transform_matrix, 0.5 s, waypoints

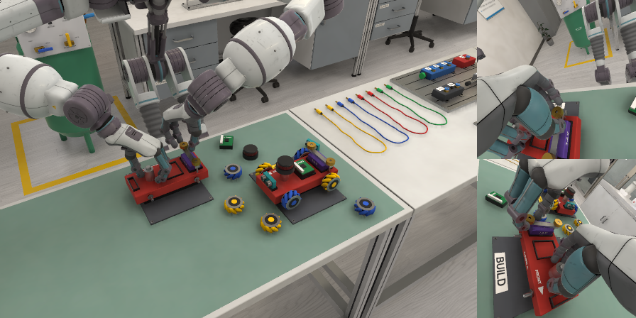R 564 -283 76, -1 0 -100, 65 76 -1, 35, tips 22 31 154, 34 86 155, 9 87 154. L 523 -156 107, -3 -1 -100, 87 49 -3, 31, tips 21 -32 153, 34 -83 154, 8 -84 154. Base. Camera 1369 -455 780, -67 38 -64, 50 86 -1
right matrix: -0.760 0.649 -0.007 0.564 0.650 0.760 -0.002 -0.283 0.005 -0.006 -1.000 0.076; gripper: 0.035; thumb: 0.022 0.031 0.154; index: 0.034 0.086 0.155; middle: 0.009 0.087 0.154
left matrix: -0.493 0.869 -0.032 0.523 0.870 0.493 -0.008 -0.156 0.009 -0.032 -0.999 0.107; gripper: 0.031; thumb: 0.021 -0.032 0.153; index: 0.034 -0.083 0.154; middle: 0.008 -0.084 0.154
base: 0.000 0.000 0.000

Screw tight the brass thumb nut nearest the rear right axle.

right matrix: -0.761 0.648 -0.007 0.563 0.648 0.761 -0.002 -0.284 0.004 -0.006 -1.000 0.064; gripper: 0.038; thumb: 0.022 0.029 0.153; index: 0.034 0.090 0.155; middle: 0.009 0.087 0.155
left matrix: -0.969 0.245 -0.014 0.524 0.246 0.968 -0.043 -0.157 0.003 -0.045 -0.999 0.107; gripper: 0.035; thumb: 0.022 -0.031 0.153; index: 0.034 -0.086 0.154; middle: 0.008 -0.085 0.154
